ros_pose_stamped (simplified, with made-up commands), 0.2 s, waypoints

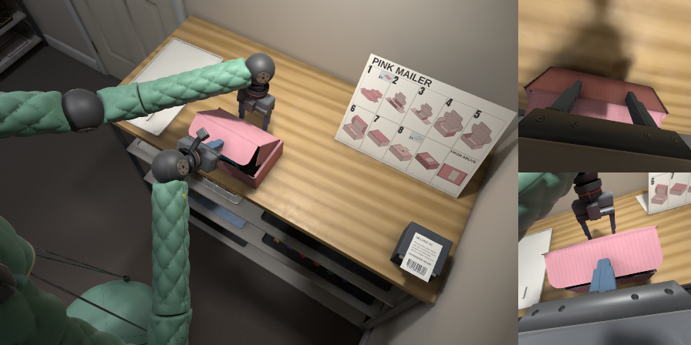R 652 -211 178, 83 -2 -56, -2 -100 0, 0. L 831 -207 76, -20 1 -98, -2 -100 0, 79. Base. Camera 216 -646 1095, 40 28 -87, 54 -84 -2
right_pose: {position: {x: 0.6519, y: -0.2106, z: 0.1777}, orientation: {x: 0.883, y: -0.010, z: 0.470, w: 0.005}}
right_gripper: {position: 0.0000}
left_pose: {position: {x: 0.8308, y: -0.2066, z: 0.0756}, orientation: {x: -0.995, y: 0.009, z: 0.102, w: 0.002}}
left_gripper: {position: 0.0794}
base: {forward: 0.0000, left: 0.0000, turn_left: 0.000}

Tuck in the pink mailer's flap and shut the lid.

right_pose: {position: {x: 0.6589, y: -0.2110, z: 0.1640}, orientation: {x: 0.879, y: -0.011, z: 0.477, w: 0.004}}
right_gripper: {position: 0.0003}
left_pose: {position: {x: 0.8305, y: -0.2065, z: 0.0752}, orientation: {x: -0.995, y: 0.009, z: 0.103, w: 0.002}}
base: {forward: 0.0000, left: 0.0001, turn_left: 0.001}
